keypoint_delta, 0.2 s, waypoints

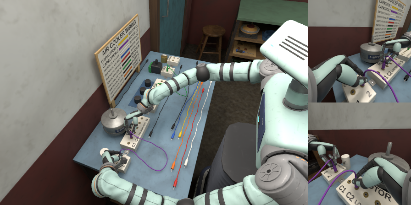R -128 744 490, -6 69 -72, -100 0 9, 0, tips 14 31 105, 14 46 105, 5 36 61. L -169 744 382, 43 70 58, 80 1 -60, 0, tips 14 -28 105, 15 -42 105, 5 -37 60. Base. Camera 1581, -1 74 68, 100 2 0

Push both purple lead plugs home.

R501511500500501501500501501t500511496i502491496m500500497 L501512500499499499499500499t501483495i502511496m500500498
